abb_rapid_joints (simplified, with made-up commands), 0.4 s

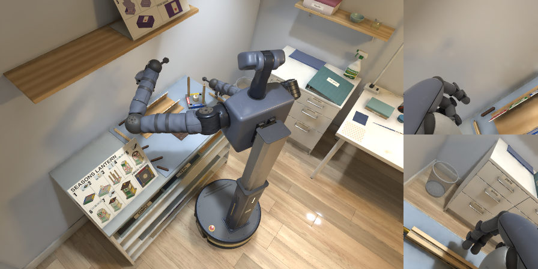R joints 39 3 -36 49 -13 -85 97, 621 -200 48, 0 0 -100, 38 -93 -1, 30, tips 15 24 124, 23 68 126, 7 69 125, -10 40 66, -21 39 60. L joints 68 62 -54 109 51 -92 62, 560 349 405, 0 0 -100, -91 -42 0, 54, tips 15 1 124, 15 -94 125, 6 -43 75, -10 -40 66, -21 -39 60. Torso joints 876. Base. Camera -554 613 1415, 52 -31 -79, -46 -89 4
T_ROB_R: MoveAbsJ [38.7,2.7,-36.3,48.6,-13.0,-84.5,97.2], v10, fine, tool0;
T_ROB_R: g_MoveTo 29.8;
T_ROB_R: Set_thumb [15.4,23.6,124.1];
T_ROB_R: Set_index [23.4,67.6,125.6];
T_ROB_R: Set_middle [6.6,69.1,125.1];
T_ROB_R: Set_ring [-9.6,40.0,65.8];
T_ROB_R: Set_little [-21.4,38.7,59.9];
T_ROB_L: MoveAbsJ [68.1,61.8,-54.4,109.4,51.5,-92.4,62.0], v10, fine, tool0;
T_ROB_L: g_MoveTo 54.1;
T_ROB_L: Set_thumb [15.3,0.7,123.9];
T_ROB_L: Set_index [14.7,-93.5,125.1];
T_ROB_L: Set_middle [6.5,-43.3,74.6];
T_ROB_L: Set_ring [-9.9,-40.0,65.8];
T_ROB_L: Set_little [-21.3,-38.8,59.6];
Set_torso [876.3];
Set_base [0.0,0.0,0.0];

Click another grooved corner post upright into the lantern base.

T_ROB_R: MoveAbsJ [39.3,1.3,-36.5,42.4,-13.7,-79.9,99.0], v80, fine, tool0;
T_ROB_R: g_MoveTo 16.9;
T_ROB_R: Set_thumb [15.5,29.1,124.2];
T_ROB_R: Set_index [23.5,58.2,125.7];
T_ROB_R: Set_middle [6.6,61.1,125.2];
T_ROB_R: Set_ring [-9.7,40.0,65.7];
T_ROB_R: Set_little [-21.3,38.6,60.0];
T_ROB_L: g_MoveTo 54.0;
T_ROB_L: Set_thumb [15.3,0.8,123.7];
T_ROB_L: Set_index [14.7,-94.0,125.6];
T_ROB_L: Set_middle [6.5,-43.4,73.8];
T_ROB_L: Set_ring [-10.0,-40.1,65.7];
T_ROB_L: Set_little [-21.0,-38.9,59.2];
